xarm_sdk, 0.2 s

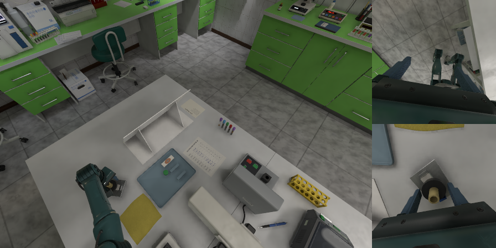R 459 -347 54, 0 0 -100, -82 57 0, 66. L 326 243 313, 0 0 -100, 0 -100 0, 110. Base. Camera 257 -692 860, 55 -7 -84, -10 -99 1
right.set_servo_cartesian([458.6, -346.8, 54.4, 180.0, 0.0, -124.9])
right.set_gripper_position(510)
left.set_servo_cartesian([326.1, 242.9, 313.4, 180.0, 0.0, 0.0])
left.set_gripper_position(850)
base.move(0.0, 0.0, 0.0)

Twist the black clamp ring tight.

right.set_servo_cartesian([458.0, -347.5, 54.4, 180.0, 0.0, -103.9])
base.move(0.0, 0.2, 0.0)
